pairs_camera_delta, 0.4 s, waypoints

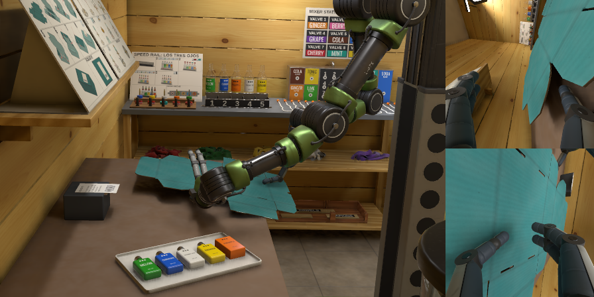R 135 90 1919, -78 60 -16, -49 -76 -43, 37, tips 0 -26 145, 12 28 147, -12 28 147. L -88 84 1710, -31 -34 89, -6 94 34, 126, tips 0 75 145, 12 -74 147, -12 -74 147. Base. Camera 1422, 3 -96 -27

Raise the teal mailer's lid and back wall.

R: position x=+0 y=+1 z=+1 grip=+6 thumb thumb_x=+0 thumb_y=-6 thumb_z=+2 index index_x=+0 index_y=+0 index_z=+0 middle middle_x=+0 middle_y=+0 middle_z=+0 | L: position x=-1 y=-11 z=+38 rotation rx=+0.0 ry=-0.9 rz=-0.3 thumb thumb_x=+0 thumb_y=+0 thumb_z=+0 middle middle_x=+0 middle_y=+0 middle_z=+0 | base forward=+0 left=+0 turn_left=+0.0
